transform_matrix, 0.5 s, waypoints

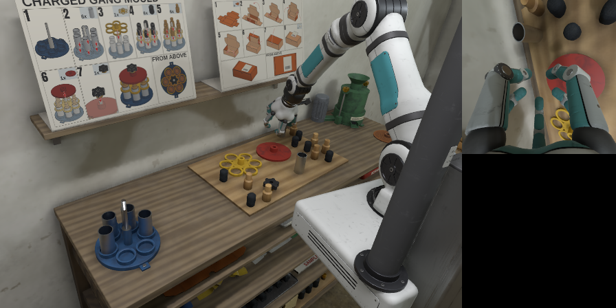R 733 -107 124, 52 -9 -85, -49 78 -39, 50, tips 0 -33 146, 31 -10 147, 19 27 146, -19 27 147, -31 -10 146. Base. Camera -305 629 723, 76 -40 -52, -42 -90 7
matrix: -0.699 -0.490 0.521 0.733 -0.617 0.781 -0.093 -0.107 -0.361 -0.387 -0.848 0.124; gripper: 0.050; thumb: 0.000 -0.033 0.146; index: 0.031 -0.010 0.147; middle: 0.019 0.027 0.146; ring: -0.019 0.027 0.147; little: -0.031 -0.010 0.146
base: 0.000 0.000 0.000

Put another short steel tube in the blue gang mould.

matrix: -0.704 -0.471 0.532 0.795 -0.603 0.792 -0.096 -0.198 -0.377 -0.388 -0.841 0.105; index: 0.032 -0.010 0.147
